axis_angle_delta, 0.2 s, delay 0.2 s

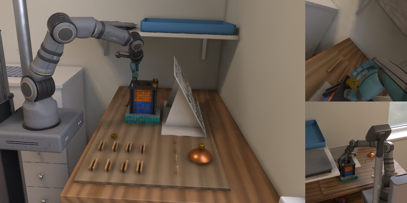R 404 282 997, 0 0 -100, -1 100 0, 32, tips 13 17 105, 20 62 106, 6 61 105. Base. Camera 579 -1007 1344, -6 94 -34, 100 8 3

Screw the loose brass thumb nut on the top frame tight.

position: 0.0 -0.1 -0.2; rotation: 0.00 0.00 1.00 51.8; gripper: 2.6; thumb: 0.0 0.5 0.0; index: 0.0 -0.5 0.0; middle: 0.0 -0.4 0.0
base: 0.0 0.0 0.0
